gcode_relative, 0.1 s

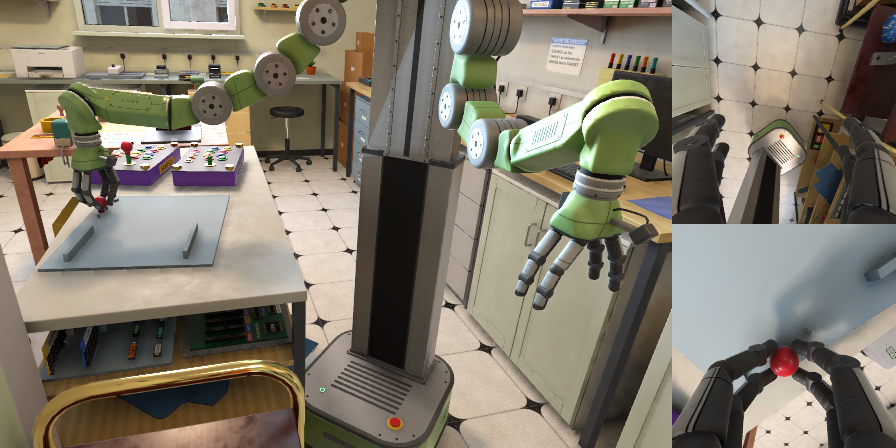R 450 -639 39, 0 0 -100, 100 5 0, 14, tips 19 -14 147, 18 16 147, -18 16 147, -18 -16 147. L 417 461 139, 0 0 -100, 79 -62 0, 126, tips 18 74 147, 18 -74 147, -18 -74 147, -18 74 147. Base. Camera 1109 442 494, -80 -45 -41, -50 86 3

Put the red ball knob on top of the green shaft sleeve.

T1 G91 G1 X0.0 Y0.0 Z0.0 A0.0 B0.0 C0.0 S0.0
T1 M100 (thumb) 0.0 3.7 -1.8
T1 M100 (index) 0.0 -5.4 -2.7
T1 M100 (middle) 0.0 -5.4 -2.7
T1 M100 (ring) 0.0 4.2 -3.5
